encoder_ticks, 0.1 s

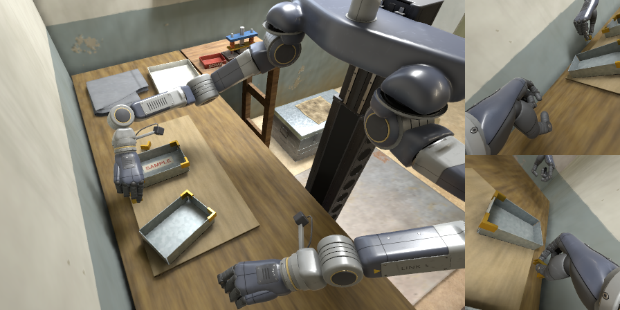R joints 24 61 -52 49 87 -73 -81, 634 -107 91, 21 16 -97, 8 98 18, 0, tips 15 38 124, 16 56 125, 6 44 67, -9 41 59, -21 40 54. L joints 81 87 -112 108 68 -14 15, 504 267 129, 31 -15 -94, -85 40 -34, 14, tips 18 -26 106, 17 -68 108, 6 -44 74, -10 -40 66, -21 -39 59. Torso joints 568. Base. Camera 609 437 761, -33 -61 -72, -88 48 0
2325,2741,1461,2605,3039,1221,1127,0,15,38,124,16,56,125,6,44,67,-9,41,59,-21,40,54,2970,3042,779,3272,2816,1893,2215,14,18,-26,106,17,-68,108,6,-44,74,-10,-40,66,-21,-39,59,568,0,0,2048

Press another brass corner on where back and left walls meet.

2338,2718,1446,2689,2976,1288,1265,0,17,52,119,18,42,120,6,44,64,-10,42,56,-21,41,52,2970,3042,779,3272,2816,1893,2215,15,17,-27,106,18,-67,108,6,-44,74,-10,-40,66,-21,-39,60,568,0,0,2048
